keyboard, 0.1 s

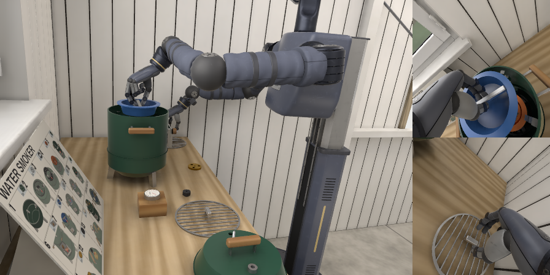R -144 439 1460, 0 100 -1, -96 0 -28, 34, tips 15 22 124, 23 72 125, 6 72 125, -10 40 66, -21 39 60. L -217 220 1045, 0 100 -1, 95 1 30, 7, tips 15 -36 124, 23 -57 125, 6 -58 125, -10 -43 56, -22 -41 51. Base. Camera 1251, 3 30 95, 100 -8 0

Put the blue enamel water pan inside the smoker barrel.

L> f11 x7
